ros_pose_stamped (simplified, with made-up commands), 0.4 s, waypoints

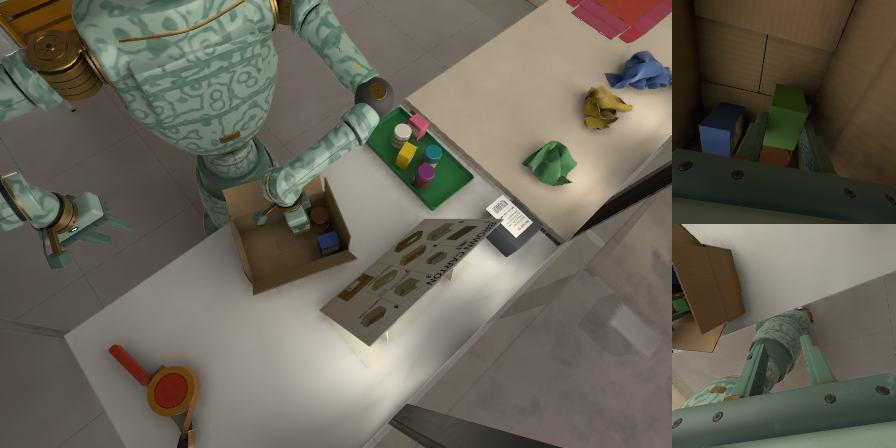R 358 -317 1042, 1 26 -97, -1 -97 -26, 40. L 431 62 843, 3 13 -99, -99 15 -1, 37. Base. Camera 811 -87 1765, -32 23 -92, 50 86 5
right_pose: {position: {x: 0.3577, y: -0.3172, z: 1.0418}, orientation: {x: -0.991, y: 0.006, z: -0.002, w: 0.131}}
right_gripper: {position: 0.0399}
left_pose: {position: {x: 0.4306, y: 0.0616, z: 0.8433}, orientation: {x: -0.650, y: 0.757, z: 0.041, w: 0.054}}
left_gripper: {position: 0.0368}
base: {forward: 0.0000, left: 0.0000, turn_left: 0.000}

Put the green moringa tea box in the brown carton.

right_pose: {position: {x: 0.3577, y: -0.3170, z: 1.0417}, orientation: {x: -0.991, y: 0.006, z: -0.002, w: 0.131}}
left_pose: {position: {x: 0.4306, y: 0.0632, z: 0.8303}, orientation: {x: -0.649, y: 0.757, z: 0.040, w: 0.055}}
left_gripper: {position: 0.0518}
